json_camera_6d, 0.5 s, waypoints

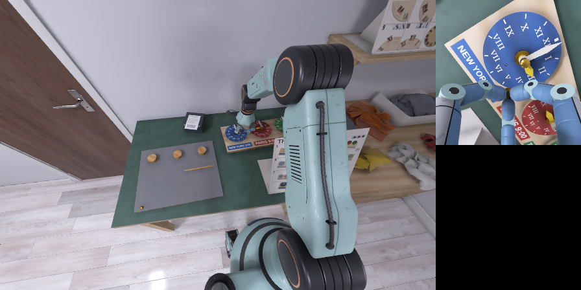R 139 -78 821, -1 57 83, 72 -57 40, 8, tips 0 -12 132, 10 6 132, -10 6 132. Base. Head -7 56. Camera 734, 0 -56 -83
{"arm": {"position": [0.139, -0.078, 0.821], "rotation": [-0.696, -0.596, 0.401, 0.718, -0.571, 0.398], "gripper": 0.008, "thumb": [0.000, -0.012, 0.132], "index": [0.010, 0.006, 0.132], "middle": [-0.010, 0.006, 0.132]}, "base": [0.000, 0.000, 0.000], "head": [-0.128, 0.973]}

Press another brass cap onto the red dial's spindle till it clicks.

{"arm": {"position": [0.246, -0.130, 0.842], "rotation": [-0.534, -0.697, 0.478, 0.845, -0.439, 0.304], "gripper": 0.004, "thumb": [0.000, -0.011, 0.131], "index": [0.009, 0.005, 0.131], "middle": [-0.008, 0.004, 0.130]}, "base": [0.000, 0.000, 0.000], "head": [-0.128, 0.973]}
